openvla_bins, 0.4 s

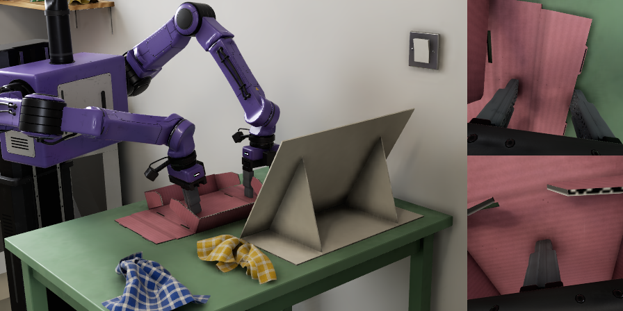R -98 133 1910, 19 90 39, -61 -21 76, 0. L 74 92 2040, 0 97 26, 83 -15 54, 72. Base. Camera 685, -3 -96 -28

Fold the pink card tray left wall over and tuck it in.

128 128 128 128 128 128 0 127 125 129 104 131 116 190 128 128 128
